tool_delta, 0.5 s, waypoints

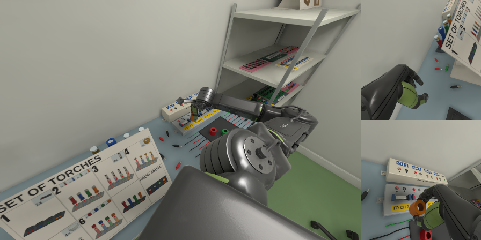R 80 493 538, 0 100 0, -6 0 100, 30, tips 15 23 124, 23 70 126, 6 67 125, -10 42 57, -22 41 52. L -559 391 26, 0 100 0, -2 0 -100, 13, tips 15 -27 124, 15 -66 125, 7 -44 74, -10 -40 66, -21 -39 60. Base. Head -59 44. Camera 623, 0 70 72, 100 0 0

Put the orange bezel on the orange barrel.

R627464471501501459485t501514497i500492498m500496499r500500500l501499501 L500500500500500500499t500500500i499500500m499501499r500500500l500500500 B500500500 E501500
